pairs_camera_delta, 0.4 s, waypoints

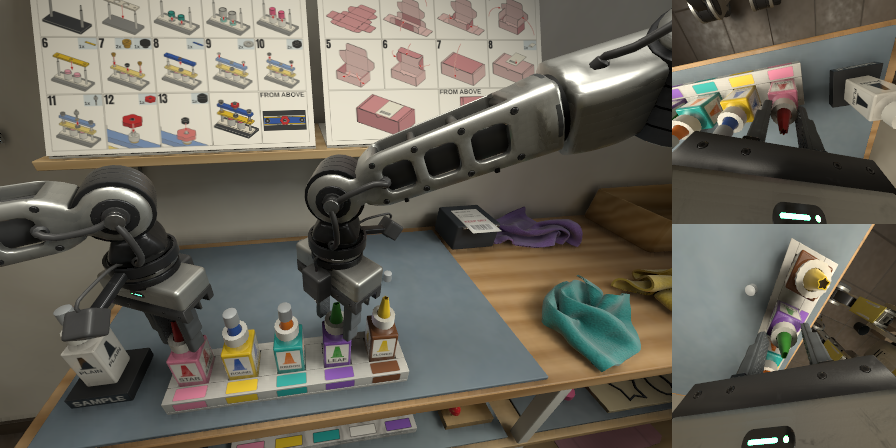R 0 140 404, -1 85 52, 69 38 -61, 46. L -213 156 380, 0 85 53, -96 -14 23, 33. Base. Camera 451, 0 -85 -53

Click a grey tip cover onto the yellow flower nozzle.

R: position x=+9 y=-36 z=-4 rotation rx=+1.0 ry=-0.9 rz=-1.2 grip=-3 | L: position x=+0 y=+0 z=+0 rotation rx=+0.0 ry=+0.3 rz=+0.2 grip=-7 | base forward=+0 left=+0 turn_left=+0.0
